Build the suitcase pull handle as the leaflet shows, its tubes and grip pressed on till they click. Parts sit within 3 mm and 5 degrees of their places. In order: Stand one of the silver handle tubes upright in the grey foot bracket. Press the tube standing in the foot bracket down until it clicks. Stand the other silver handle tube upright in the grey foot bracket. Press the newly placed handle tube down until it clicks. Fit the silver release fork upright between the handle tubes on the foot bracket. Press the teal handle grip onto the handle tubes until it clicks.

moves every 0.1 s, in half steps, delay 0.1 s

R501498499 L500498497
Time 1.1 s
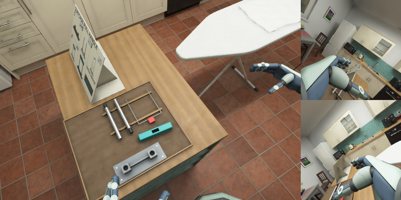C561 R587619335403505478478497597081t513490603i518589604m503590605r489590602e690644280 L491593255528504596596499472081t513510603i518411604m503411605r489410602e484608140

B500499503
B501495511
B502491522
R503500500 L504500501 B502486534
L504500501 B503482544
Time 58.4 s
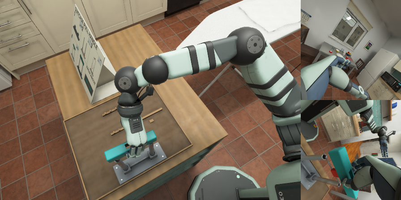C561 R481629285462590479547499412024t513521604i518557605m503558605r490557602e555581331 L496593201449504586586499551081t513510603i518411604m503411605r489410602e575608117

R504518500500496500500
R504524500500498500500
R504524502
R502524502
R502526500
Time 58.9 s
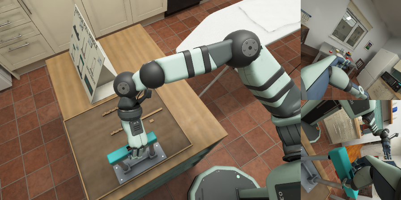C561 R481634285464591478550499414024t513521604i518557605m503558605r490557602e553583331 L496593201449504586586499551081t513510603i518411604m503411605r489410602e575608117

R502524500
R502520500
R504512500
hold
hold
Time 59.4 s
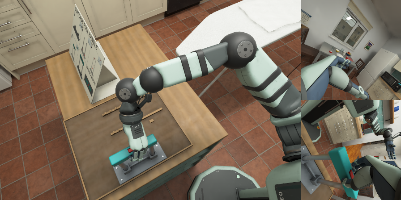C561 R481640285464591478550499413024t513521604i518557605m503558605r490557602e552585332 L496593201449504586586499551081t513510603i518411604m503411605r489410602e575608117

hold
R502504502t500527491i499484495m500492497r500495498
R502510502t503537482i499478491m501488495r501493498
R502514500t503538482i499477491
R502516500t503539481r501494498
R504522502i498477491
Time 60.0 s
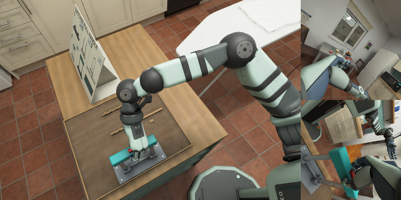C561 R481641285464590478550499413023t513521604i519557605m504557605r490556602e552585332 L496593201449504586586499551081t513510603i518411604m503411605r489410602e575608117

R502528502
R502532502t505539480i498478491r500495499
R502536502
R500534502
hold
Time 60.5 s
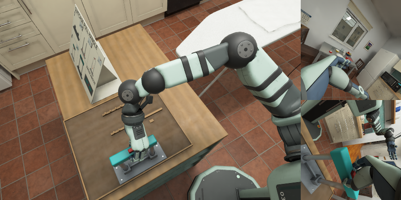C561 R481642285462590477550499414023t511521604i515556605m504556604r489556602e552586333 L497593201449504586586499551081t513510603i518411604m503411605r489410602e574608117

hold
R500520502t506534485i502482494m500491497
R500508502t505530488i502484495m500492498r500496499
R500498500t504527490i502486496m500493498
R500490502t503525492i501487497r500497499
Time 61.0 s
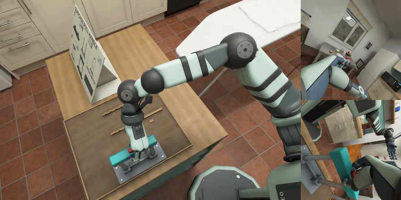C561 R481642285464591478550499414023t512521604i516557605m504557605r489556602e552585332 L496593201449504586586499551081t513510603i518411604m503411605r489410602e574608117

R502490502t502523493i501488497m500494498
R504492500t502522493
Rt501521494
Rt501520494m500494498
Ri500488496r501497499
